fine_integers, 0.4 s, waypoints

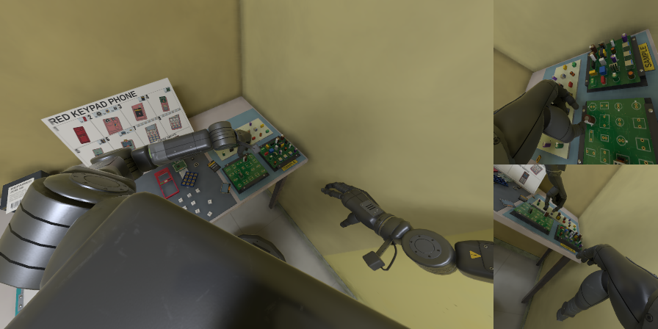R 329 -148 905, 19 23 -95, 63 72 30, 96, tips 15 -12 123, 21 106 124, 4 106 125, -13 107 122, -28 104 102. L 425 222 866, 0 -1 -100, -100 0 0, 15, tips 15 -26 124, 15 -68 125, 6 -43 71, -10 -41 61, -22 -40 55. Base. Head 26 57. Camera 58 30 1424, 48 24 -85, 44 -90 0
32950,-14789,90504,10565,28152,4316,9600,1495,-1204,12306,2111,10566,12423,396,10634,12532,-1254,10670,12162,-2815,10437,10222,42489,22177,86603,22136,-22245,70,1464,1509,-2564,12417,1504,-6802,12547,639,-4256,7055,-1004,-4116,6076,-2155,-3965,5513,0,0,0,4503,9991

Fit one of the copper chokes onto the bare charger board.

32971,-14748,90500,10568,28160,4306,9600,1492,-1200,12307,2112,10562,12425,393,10631,12533,-1256,10666,12164,-2816,10434,10224,48488,29564,85733,22146,-22235,55,1527,1520,-2537,12420,1481,-6780,12541,624,-4307,7362,-1006,-4041,6546,-2179,-4001,5917,-11,2,1,4502,9991
